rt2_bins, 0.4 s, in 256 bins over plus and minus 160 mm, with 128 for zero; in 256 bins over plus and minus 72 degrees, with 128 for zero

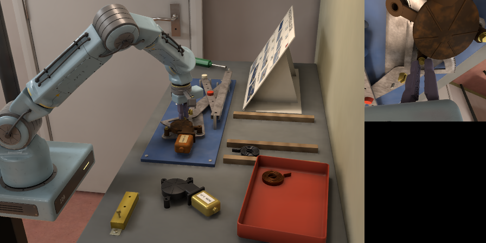R 472 325 53, 0 0 -100, -70 -71 0, 9. Base. Camera 768 -1007 727, -19 87 -46, 98 20 -4

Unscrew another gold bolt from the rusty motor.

0 128 126 128 128 128 159 255 128 128 128
